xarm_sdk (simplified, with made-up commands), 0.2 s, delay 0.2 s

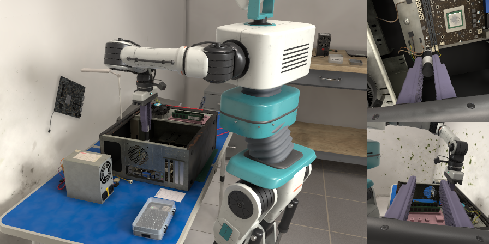R 448 -224 352, -23 97 1, 97 23 0, 42. L 493 123 153, 0 -1 -100, -34 94 -1, 17. Base. Camera -555 1032 739, 63 -68 -38, -73 -68 1
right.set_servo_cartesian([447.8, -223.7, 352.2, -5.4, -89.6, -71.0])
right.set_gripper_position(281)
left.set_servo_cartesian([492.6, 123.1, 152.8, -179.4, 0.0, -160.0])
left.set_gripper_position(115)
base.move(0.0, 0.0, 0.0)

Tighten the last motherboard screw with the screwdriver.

right.set_servo_cartesian([447.9, -223.4, 352.6, -3.1, -89.6, -73.4])
left.set_servo_cartesian([491.7, 123.8, 151.7, -179.9, 0.3, -198.3])
left.set_gripper_position(1)
base.move(-0.1, 0.0, 0.0)
